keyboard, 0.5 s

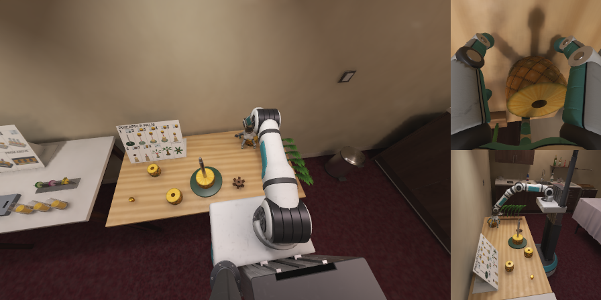R 194 978 746, 14 98 15, 67 -21 71, 158, tips 0 -84 147, 74 -24 147, 54 74 145, -51 69 146, -72 -23 147. Base. Camera 1786, 0 83 55, 100 0 0

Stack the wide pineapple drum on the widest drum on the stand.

> d1 f2 i1 l1 x6 thumb 0 13 0 index -17 6 0 middle 1 2 -1 little 17 6 0
